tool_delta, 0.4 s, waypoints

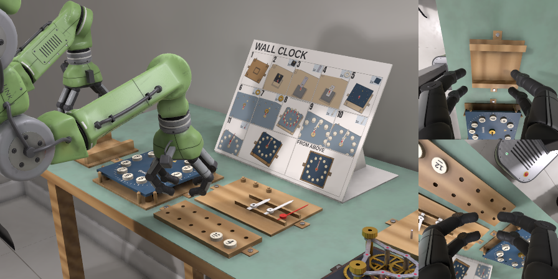R -81 530 1138, 3 98 20, -98 -1 20, 29, tips 19 -23 130, 18 22 130, -18 22 131, -18 -22 130. L -340 494 1520, 0 100 0, 76 0 65, 80, tips 18 48 147, 18 -48 147, -18 -48 146, -18 48 146. Base. Camera 588, -2 35 94, 100 6 0

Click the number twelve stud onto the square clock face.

R564430501500500497501t500500500i500500500m500500500r500500500 L500500500500500500501t500500500i500500500m500500500r500500500 B500500500
